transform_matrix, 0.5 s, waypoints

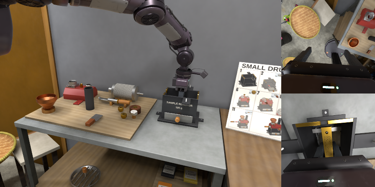R 435 -648 81, 0 0 -100, -96 27 0, 27. L 462 210 352, 0 0 -100, 0 -100 0, 110. Base. Camera -402 -496 439, 93 4 -36, 5 -100 2
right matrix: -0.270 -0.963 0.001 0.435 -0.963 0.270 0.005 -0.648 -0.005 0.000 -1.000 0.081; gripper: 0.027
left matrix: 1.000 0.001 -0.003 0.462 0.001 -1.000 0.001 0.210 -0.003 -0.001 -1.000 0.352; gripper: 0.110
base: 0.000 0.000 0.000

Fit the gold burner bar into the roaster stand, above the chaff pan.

right matrix: -0.270 -0.963 0.002 0.435 -0.963 0.270 0.005 -0.648 -0.005 0.000 -1.000 0.071; gripper: 0.000
left matrix: 1.000 0.001 -0.002 0.462 0.001 -1.000 0.000 0.210 -0.002 0.000 -1.000 0.353
